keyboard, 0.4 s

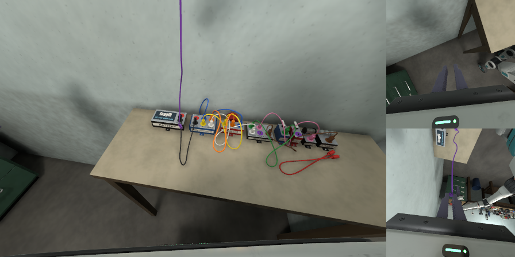R -64 -65 294, -70 71 8, -11 1 -99, 12. L -562 289 255, 7 99 16, 92 0 -39, 21. Base. Head -2 50. Camera 1338, 0 76 65, 100 0 0

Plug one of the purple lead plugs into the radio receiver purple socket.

R> d21 r9 s50 l2 x12
